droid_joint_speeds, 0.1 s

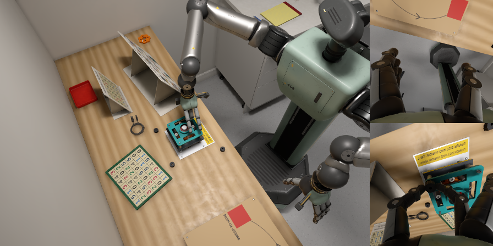R joints 122 58 -124 116 -74 13 76, 475 -314 120, 2 5 -100, 36 93 6, 20, tips 0 -22 144, 23 103 128, 0 16 147, -23 103 128. L joints 151 47 -132 120 -78 36 -118, 440 281 278, 0 0 -100, 0 -100 0, 126, tips 0 76 145, 23 -74 147, 0 -74 147, -23 -74 147. Torso joints 698. Base. Camera 888 263 1222, -29 -43 -86, -80 61 -4

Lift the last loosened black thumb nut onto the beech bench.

[-0.01, -0.07, -0.03, -0.10, -0.02, 0.13, -2.10, 0.95, 0.000, 0.000, 0.000, 0.000, 0.000, 0.000, 0.000, 0.000, 0.000, 0.000, 0.000, 0.000, 0.00, 0.00, 0.00, 0.00, 0.00, 0.00, 0.00, 0.00, 0.000, 0.000, 0.000, 0.000, 0.000, 0.000, 0.000, 0.000, 0.000, 0.000, 0.000, 0.000, 0.000, 0.000, 0.000, 0.00]
